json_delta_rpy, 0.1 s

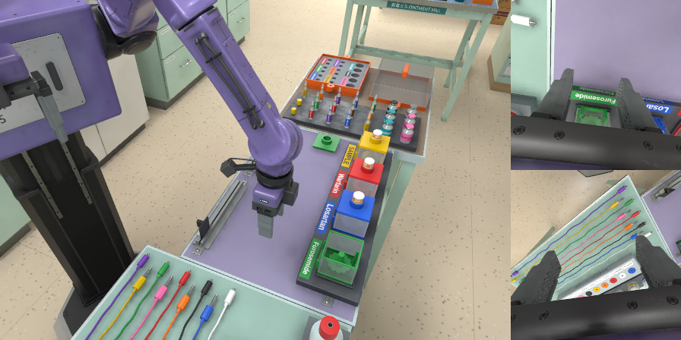R 356 -47 409, 0 0 -100, 0 100 0, 94. L 500 288 127, 0 0 -100, -45 89 0, 54. Base. Camera 840 -46 704, -56 48 -68, 65 76 0

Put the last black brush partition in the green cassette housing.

{"left": {"position": {"x": -19.8, "y": -12.3, "z": -3.5}}}
